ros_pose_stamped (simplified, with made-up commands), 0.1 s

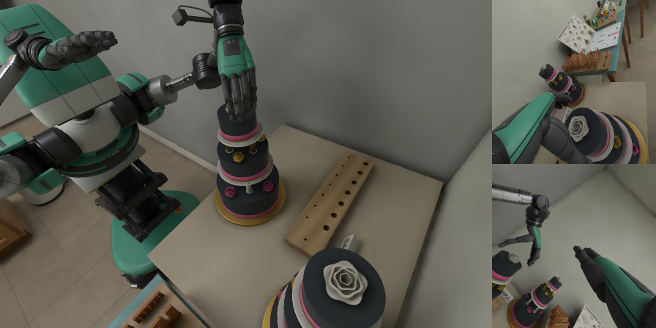R 454 1 470, 77 -2 -64, 62 25 74, 29, tips 56 104 74, 27 143 96, 4 153 102, -18 145 97, -40 120 88. L 622 188 370, -1 -1 -100, -69 73 0, 96, tips 15 17 120, 21 -111 121, 4 -111 123, -13 -112 119, -28 -109 99. Base. Camera 980 -179 678, -48 51 -71, 79 60 -11
right_pose: {position: {x: 0.4537, y: 0.0006, z: 0.4698}, orientation: {x: 0.556, y: 0.716, z: 0.252, w: 0.339}}
right_gripper: {position: 0.0291}
right_thumb: {thumb_x: 0.0558, thumb_y: 0.1039, thumb_z: 0.0743}
right_index: {index_x: 0.0268, index_y: 0.1431, index_z: 0.0964}
right_middle: {middle_x: 0.0043, middle_y: 0.1529, middle_z: 0.1022}
right_ring: {ring_x: -0.0177, ring_y: 0.1450, ring_z: 0.0972}
right_little: {little_x: -0.0396, little_y: 0.1203, little_z: 0.0885}
left_pose: {position: {x: 0.6219, y: 0.1879, z: 0.3703}, orientation: {x: 0.370, y: -0.929, z: 0.001, w: 0.006}}
left_gripper: {position: 0.0960}
left_thumb: {thumb_x: 0.0151, thumb_y: 0.0170, thumb_z: 0.1202}
left_index: {index_x: 0.0212, index_y: -0.1108, index_z: 0.1211}
left_middle: {middle_x: 0.0038, middle_y: -0.1114, middle_z: 0.1226}
left_ring: {ring_x: -0.0126, ring_y: -0.1117, ring_z: 0.1192}
left_little: {little_x: -0.0279, little_y: -0.1087, little_z: 0.0993}
base: {forward: 0.0000, left: 0.0000, turn_left: 0.000}

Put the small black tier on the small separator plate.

right_pose: {position: {x: 0.4536, y: 0.0005, z: 0.4699}, orientation: {x: 0.556, y: 0.716, z: 0.252, w: 0.339}}
right_gripper: {position: 0.0286}
right_thumb: {thumb_x: 0.0556, thumb_y: 0.1039, thumb_z: 0.0736}
right_middle: {middle_x: 0.0044, middle_y: 0.1530, middle_z: 0.1022}
right_ring: {ring_x: -0.0176, ring_y: 0.1451, ring_z: 0.0971}
right_little: {little_x: -0.0402, little_y: 0.1228, little_z: 0.0852}
left_pose: {position: {x: 0.6207, y: 0.1869, z: 0.3808}, orientation: {x: 0.370, y: -0.929, z: 0.001, w: 0.006}}
left_thumb: {thumb_x: 0.0151, thumb_y: 0.0230, thumb_z: 0.1173}
left_index: {index_x: 0.0212, index_y: -0.1168, index_z: 0.1171}
left_middle: {middle_x: 0.0038, middle_y: -0.1174, middle_z: 0.1186}
left_ring: {ring_x: -0.0126, ring_y: -0.1177, ring_z: 0.1152}
left_little: {little_x: -0.0279, little_y: -0.1147, little_z: 0.0953}
base: {forward: 0.0002, left: 0.0001, turn_left: 0.000}
